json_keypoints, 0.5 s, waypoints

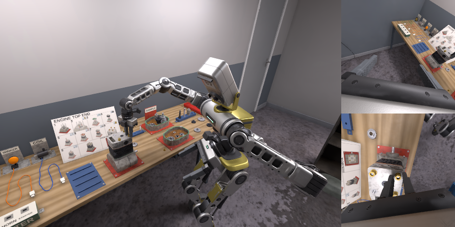R 566 -169 237, 0 0 -100, -70 72 0, 23. L 404 347 422, 80 -17 -58, -21 -98 1, 110. Base. Camera 612 797 893, -27 -84 -47, -96 29 4
{"right": {"points": [566.2, -169.4, 357.3, 581.2, -184.5, 237.2, 551.1, -153.6, 237.3]}, "left": {"points": [308.2, 367.5, 490.6, 390.7, 283.2, 421.8, 417.6, 410.4, 421.2]}, "base": [0.0, 0.0, 0.000]}

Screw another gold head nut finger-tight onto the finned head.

{"right": {"points": [566.7, -169.0, 357.4, 587.9, -167.3, 237.3, 544.9, -170.3, 237.4]}}
